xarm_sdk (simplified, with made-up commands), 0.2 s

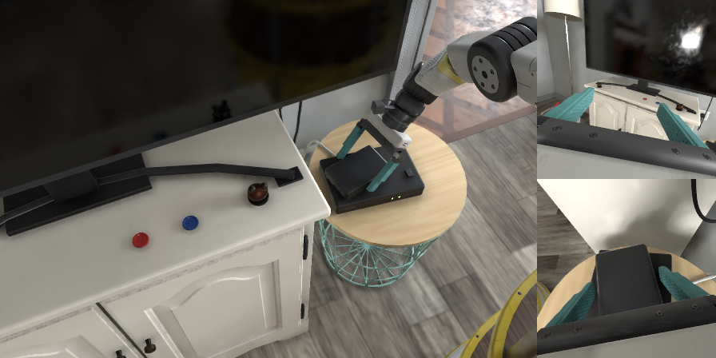R 231 -692 464, 60 19 -78, 30 -96 0, 110. L 528 17 950, 59 -80 -7, -80 -58 -14, 110. Camera 595 -47 1467, -12 -56 -82, -96 27 -4
right.set_servo_cartesian([230.6, -692.5, 463.8, -180.0, -39.1, 17.2])
right.set_gripper_position(846)
left.set_servo_cartesian([528.0, 16.8, 949.7, -116.9, -80.8, -116.8])
left.set_gripper_position(850)

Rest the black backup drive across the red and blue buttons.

right.set_servo_cartesian([230.4, -692.1, 464.0, -179.9, -39.1, 17.2])
right.set_gripper_position(607)
left.set_servo_cartesian([528.0, 16.7, 949.7, -116.4, -80.9, -117.3])
